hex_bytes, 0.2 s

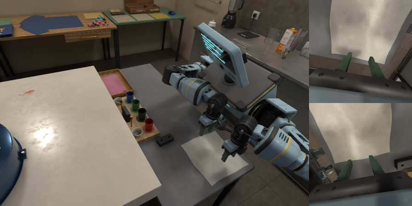R 323 718 632, -1 100 1, -88 0 -48, 50. L 400 717 485, 1 100 -1, 88 0 48, 51. Base. Camera 1604, 5 65 76, 100 -7 0

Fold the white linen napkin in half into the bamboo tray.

8267FA89E8008008008B07DE80E89D8008008008A2800800800
